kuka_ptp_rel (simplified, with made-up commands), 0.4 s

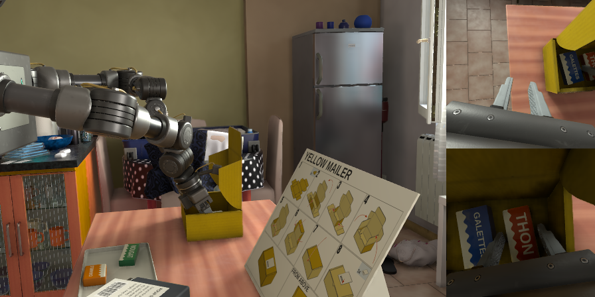R joints 79 10 -102 72 -54 -24 132, 659 -65 28, 42 11 -90, 25 -97 0, 62. L joints 89 35 -95 108 -70 -27 148, 592 205 143, 46 -9 -88, -19 -98 0, 30. Torso joints 789. Base. Camera 600 -1280 420, 8 99 -15, 100 -9 -4

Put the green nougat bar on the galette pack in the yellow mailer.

R: PTP_REL {A1 1.12, A2 1.11, A3 0.47, A4 2.35, A5 -0.75, A6 0.54, A7 -0.78}
L: PTP_REL {A1 -0.02, A2 -0.02, A3 -0.01, A4 0.05, A5 -0.02, A6 -0.06, A7 0.07}
